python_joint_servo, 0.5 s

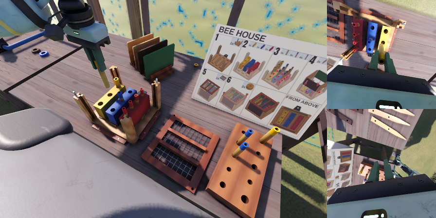R joints 158 65 -106 106 -68 105 101, 440 -365 302, 0 0 -100, -86 -51 0, 14. L joints 125 74 -79 113 100 -106 41, 428 396 218, -1 -1 -100, 0 100 -1, 17. Torso joints 388. Base. Head 29 52. Camera 187 37 485, 55 30 -78, 48 -88 0
right.servo_j([2.764, 1.128, -1.855, 1.847, -1.189, 1.830, 1.767])
right.gripper.move(0.014)
left.servo_j([2.187, 1.294, -1.378, 1.970, 1.738, -1.844, 0.707])
left.gripper.move(0.017)
torso.move(0.388)
base.move(0.000, 0.000, 0.000)
head.move(0.500, 0.899)

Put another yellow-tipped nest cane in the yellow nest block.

right.servo_j([2.763, 1.127, -1.856, 1.846, -1.188, 1.829, 1.766])
left.servo_j([2.121, 1.321, -1.401, 1.989, 1.683, -1.773, 0.683])
left.gripper.move(0.000)
